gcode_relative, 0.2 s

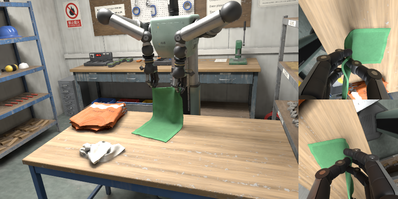R 306 -69 1030, 4 8 -100, -98 21 -2, 0, tips 0 -3 143, 23 -1 143, 0 13 148, -23 0 144. L 354 136 1029, 0 -9 -100, 98 -21 2, 0, tips 0 3 142, 23 -1 144, 0 -14 148, -23 -3 144. Base. Camera 1580 654 1449, -81 -48 -33, -48 87 -8

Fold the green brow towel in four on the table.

T1 G91 G1 X-4.6 Y1.5 Z-2.5 A0.2 B0.8 C-0.2 S0.0
T2 G91 G1 X-3.9 Y0.5 Z-3.8 A0.3 B0.7 C0.0 S0.0
